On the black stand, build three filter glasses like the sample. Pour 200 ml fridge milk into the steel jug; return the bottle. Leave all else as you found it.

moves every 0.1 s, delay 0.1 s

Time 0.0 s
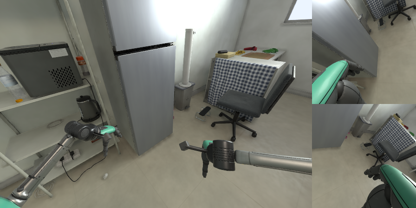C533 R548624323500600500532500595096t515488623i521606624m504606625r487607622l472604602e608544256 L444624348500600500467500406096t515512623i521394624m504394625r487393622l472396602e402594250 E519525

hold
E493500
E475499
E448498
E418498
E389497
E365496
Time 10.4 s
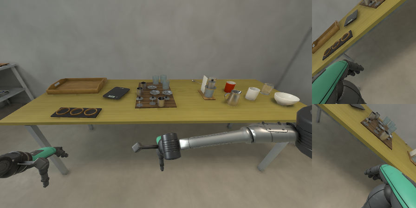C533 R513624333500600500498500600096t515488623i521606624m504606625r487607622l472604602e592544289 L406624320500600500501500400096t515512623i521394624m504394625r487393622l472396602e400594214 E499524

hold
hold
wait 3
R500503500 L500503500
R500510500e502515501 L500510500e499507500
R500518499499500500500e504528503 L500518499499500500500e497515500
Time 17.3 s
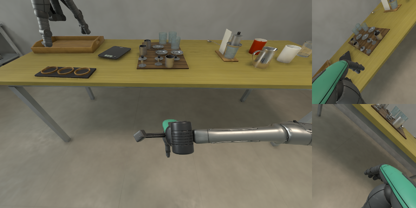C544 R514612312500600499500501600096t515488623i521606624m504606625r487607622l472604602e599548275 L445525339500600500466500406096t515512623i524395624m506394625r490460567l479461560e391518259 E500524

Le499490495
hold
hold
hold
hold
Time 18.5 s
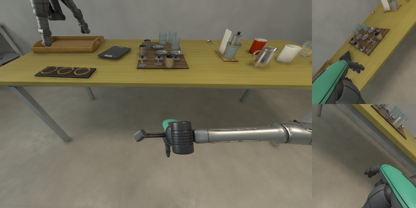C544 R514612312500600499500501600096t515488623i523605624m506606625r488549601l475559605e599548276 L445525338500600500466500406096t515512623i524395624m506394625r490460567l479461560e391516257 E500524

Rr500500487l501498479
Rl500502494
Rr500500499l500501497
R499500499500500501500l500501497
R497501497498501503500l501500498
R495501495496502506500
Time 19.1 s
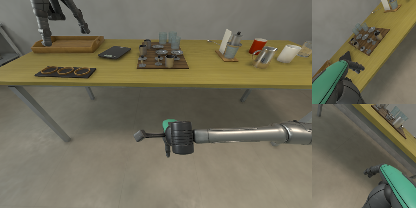C544 R514612312499600499500501600096t515488623i523606624m506606625r490540566l478539561e599548275 L445525338500600500466500406096t515512623i524395624m506394625r490460567l479461560e391516257 E500524

R492502493494503509500e503498498
R489501490492504512500e504496498
R487500489491505514500e505495498
R485499486488506517500e506497497 L500500500
R482497485486508520500e508497495
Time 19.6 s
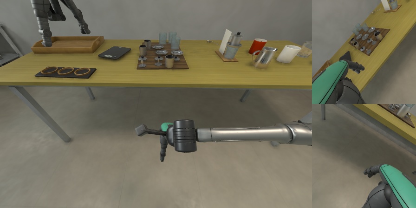C544 R509613308481598488505513599096t515488623i523606624m506606625r490540566l479539560e600548275 L445525338500600500466500406096t515512623i524395624m506394625r490460567l479461560e391516257 E500524

R480493484484511523500e508497494
R478488483481513525500e509495494
R477483483479515527500e509495494
R476476486476517529500e510495493
R477469489474519531500e511495492
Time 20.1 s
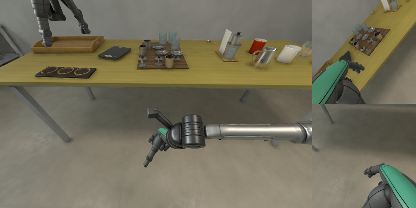C544 R494606297434568468513552585096t515488623i523606624m506606625r490540566l479539560e606545271 L445525338500600500466500406096t515512623i524395624m506394625r490460567l479461560e391516257 E500524

R478461495471522533500e511495491
R482455501468524534500e511495490
R487449509466526536500e511493490
R494445518464527538500e512494489
R502442528463528539500e513496488
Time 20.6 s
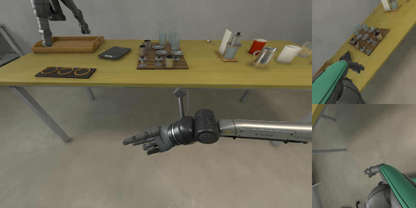C544 R484584297402507482498590544096t515488623i523606624m506606625r490540566l479539560e610543267 L445525339500600500466500406096t515512623i524395624m506394625r490460567l479461560e391516257 E500524

R512439538462530541500e512494488
R521439545462529543500e510493490
R526440550468526541500e506492494
R527442552475524536500e501491500
R527444551479522531500e498490503
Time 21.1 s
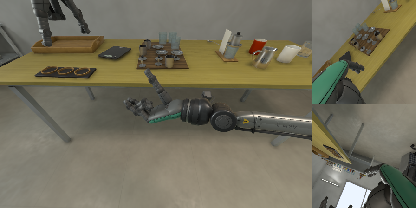C544 R494547324435446553435576497096t515488623i523606624m506606625r490540566l479539560e615537263 L445525338500600500466500406096t515512623i524395624m506394625r490460567l479461560e391516257 E500524

R530448549481521530500e498489504
R534452546482521529500e496487505
R537459542481521529500
R539464538481520528500
R538471532480519526500
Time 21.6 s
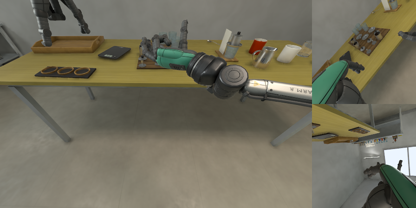C544 R514522350492453588405532509096t515488623i523606624m506606625r490540566l479539560e613531265 L445525338500600500466500406096t515512623i524395624m506394625r490460567l479461560e391516257 E500524

R533474525481518524500
R527478519481516522500e493487506
R523481514481514520500e492488506
R518486508480512518500
R514488501479511517500
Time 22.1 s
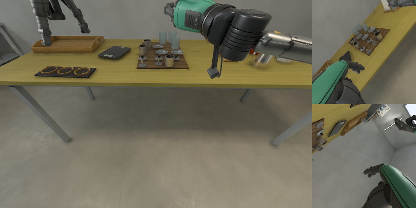C544 R531512362533492594405499533096t515488623i523606624m506606625r490540566l479539560e610523267 L445525338500600500466500406096t515512623i524395624m506394625r490460567l479461560e391516257 E500524

R511493496478510516500
R514498494478509517500
R522506494476511521500
R532514494474515526500
R536517492473518529500e507499493
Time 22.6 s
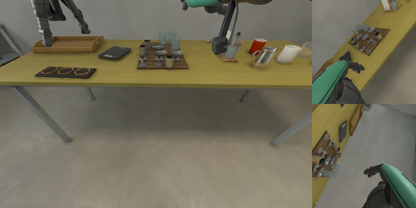C544 R541514360544543579417487554096t515488623i523606624m506606625r490540566l479539560e609518267 L445525338500600500466500406096t515512623i524395624m506394625r490460567l479461560e391516257 E500524

R534517489474518528500e507497492
R528513485476516526500
R521510482478515524500
R517508481479513521500
R514505482481511518500
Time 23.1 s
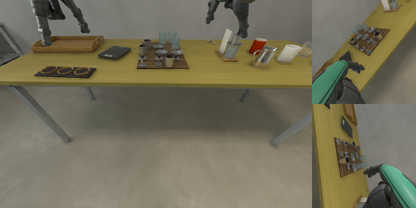C544 R555522352531586540443483581096t515488623i523606624m506606625r490540566l479539560e613518263 L445524338500600500466500406096t515512623i524395624m506394625r490460567l479461560e391516257 E500524

R511503483484509516500
R508501484486508514500e504499495
R506499485488507512500e504497494
R505498487490505510500
R504499490492503507500
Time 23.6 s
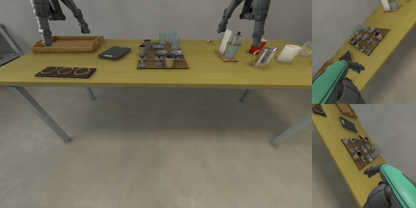C544 R560525342507599508462495593096t515488623i523606624m506606625r490540566l479539560e615519260 L445525339500600500466500406096t515512623i524395624m506394625r490460567l479461560e391516257 E500524

R502499494494502505500
R501498497497502503500
R500499498
hold
hold
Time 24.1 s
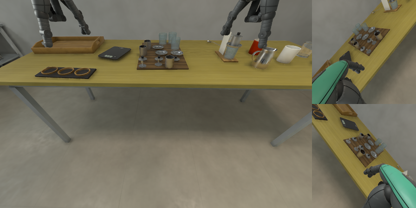C544 R560524339500600500466500594096t515488623i523606624m506606625r490540566l479539560e616519260 L445525339500600500466500406096t515512623i524395624m506394625r490460567l479461560e391516257 E500524

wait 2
B501500500
B503500500
B506499500
B508499500
B510500500
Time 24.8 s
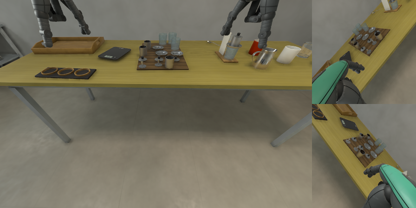C543 R560524339500600500466500594096t515488623i523606624m506606625r490540566l479539560e616519260 L445525339500600500466500406096t515512623i524395624m506394625r490460567l479461560e391516257 E500524

B511500500
B513499500
B515499500
B517499499
B519499499
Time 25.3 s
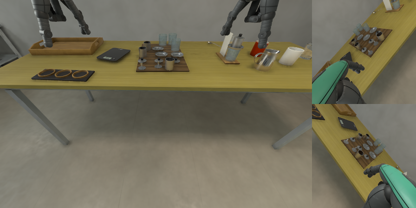C543 R560524339500600500466500594096t515488623i523606624m506606625r490540566l479539560e616519261 L445525339500600500466500406096t515512623i524395624m506394625r490460567l479461560e391516258 E500524

B521499500
B523500500
B524499500
B526499500
B527499500
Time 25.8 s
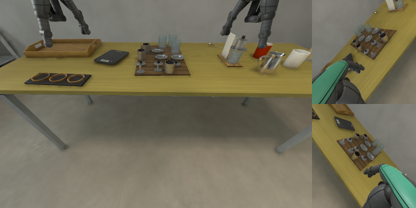C544 R560524339500600500466500594096t515488623i523606624m506606625r490540566l479539560e616519261 L445525339500600500466500406096t515512623i524395624m506394625r490460567l479461560e391516259 E500524

B529499499
B530498499
B531499500
B532499500
B534499499
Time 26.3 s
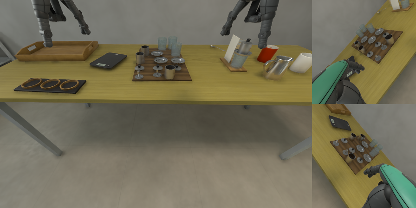C544 R560525339500600500466500594096t515488623i523606624m506606625r490540566l479539560e616519261 L445525339500600500466500406096t515512623i524395624m506394625r490460567l479461560e391516259 E500524

B535498499
B536498500
B536498500
B537499500
B538499499
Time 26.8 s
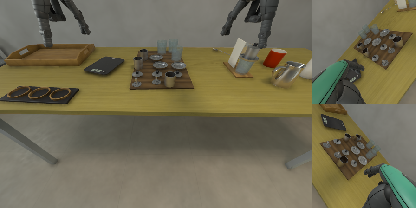C544 R560525339500600500466500594096t515488623i523606624m506606625r490540566l479539560e616519260 L445525339500600500466500406096t515512623i524395624m506394625r490460567l479461560e391516257 E500524

B539498499
B539498499
B540498500
B540498500
B540498500
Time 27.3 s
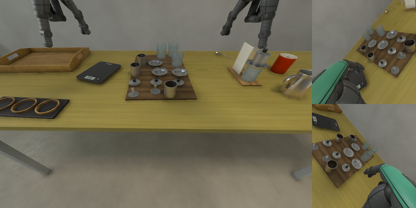C544 R560524339500600500466500594096t515488623i523606624m506606625r490540566l479539560e616519262 L445525339500600500466500406096t515512623i524395624m506394625r490460567l479461560e391516259 E500524

B540499499
B540499499
B540498500
B539498500
B539498499
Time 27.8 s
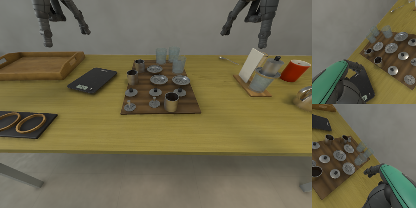C544 R560524339500600500466500594096t515488623i523606624m506606625r490540566l479539560e616519262 L445525339500600500466500406096t515512623i524395624m506394625r490460567l479461560e391516259 E500524

B539499499
B538499500
B537498500
B537498500
B537498499
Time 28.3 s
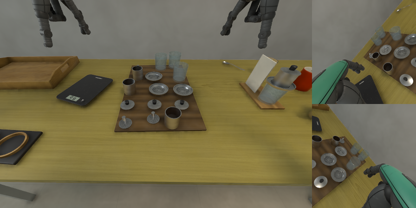C544 R560524339500600500466500594096t515488623i523606624m506606625r490540566l479539560e616519262 L445525339500600500466500406096t515512623i524395624m506394625r490460567l479461560e391516259 E500524

B535499499
B534499500
B533499500
B532498500
B530498499
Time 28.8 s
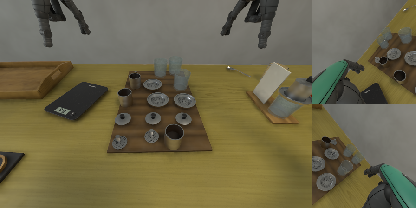C544 R560524339500600500466500594096t515488623i523606624m506606625r490540566l479539560e616519261 L445525339500600500466500406096t515512623i524395624m506394625r490460567l479461560e391516259 E500524

B529499499
B528499499
B526499500
B524499500
B523499500
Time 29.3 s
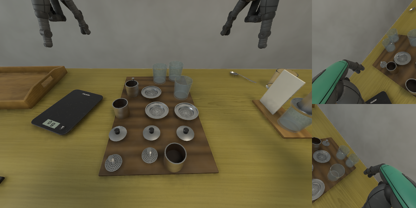C544 R560525339500600500466500594096t515488623i523606624m506606625r490540566l479539560e616519261 L445525339500600500466500406096t515512623i524395624m506394625r490460567l479461560e391516258 E500524

B522499500
B520499500
B518499500
B516500500
B514500500
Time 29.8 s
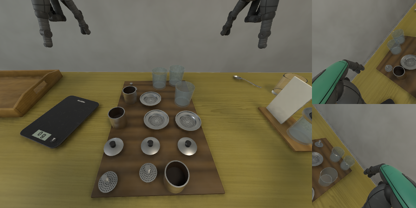C544 R560525339500600500466500594096t515488623i523606624m506606625r490540566l479539560e616519260 L445525339500600500466500406096t515512623i524395624m506394625r490460567l479461560e391516258 E500524

B512500499
B510499500
B508499500
B506499500
B504500500
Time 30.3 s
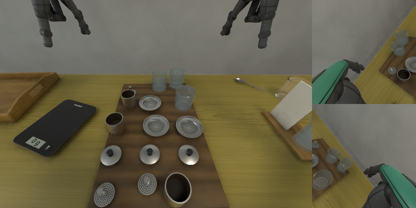C544 R560525339500600500466500594096t515488623i523606624m506606625r490540566l479539560e616519260 L445525339500600500466500406096t515512623i524395624m506394625r490460567l479461560e391516257 E500524

R500499499
hold
hold
hold
hold
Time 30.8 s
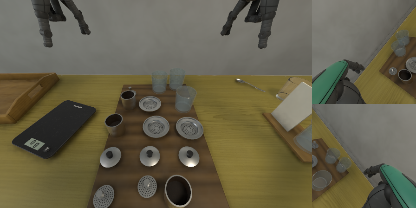C544 R560524339500600500466500594096t515488623i523606624m506606625r490540566l479539560e616519260 L445525339500600500466500406096t515512623i524395624m506394625r490460567l479461560e391516257 E500524

hold
hold
L501500500i500502501
L507503503t500499500i500504501m500501500
L515507507t500492502i500507502m500504500r500500498l500500499
L526513513t500498500i500501500m500502500r500500499l500500499
